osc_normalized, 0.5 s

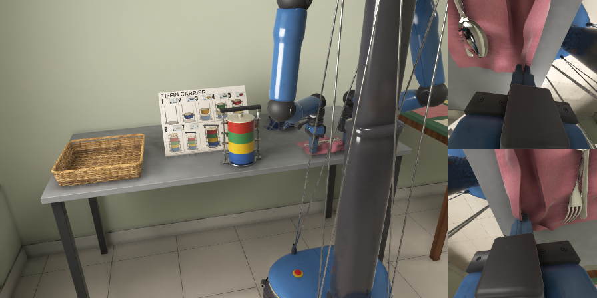R 238 -130 26, 0 0 -100, 100 -1 0, 4. L 240 33 26, 0 0 -100, -100 1 0, 6. Base. Camera -1108 702 715, 89 -17 -42, -21 -98 -4

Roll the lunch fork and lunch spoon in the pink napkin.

[0.201, -0.054, 0.356, 0.001, -0.121, -0.010, 0.88, 0.200, 0.047, 0.351, 0.003, -0.122, -0.002, 0.91, 0.000, 0.000, 0.000]
